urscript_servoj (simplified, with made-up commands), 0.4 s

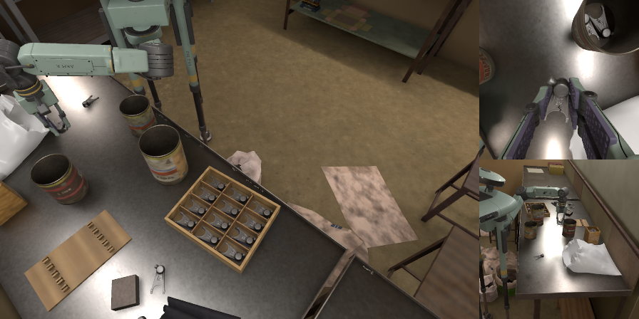R joints -22 116 73 97 61 102 -115, 612 -252 178, -1 0 -100, 54 -84 0, 26. Torso joints 609. Base. Camera 1266 256 840, -57 6 -82, 11 99 -1
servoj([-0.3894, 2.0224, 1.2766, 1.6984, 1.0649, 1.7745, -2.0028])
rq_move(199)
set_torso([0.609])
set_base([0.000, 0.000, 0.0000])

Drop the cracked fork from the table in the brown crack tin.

servoj([-0.2751, 2.0301, 1.4279, 1.3553, 1.1414, 1.7946, -1.9984])
rq_move(234)
set_base([0.000, 0.000, 0.0002])
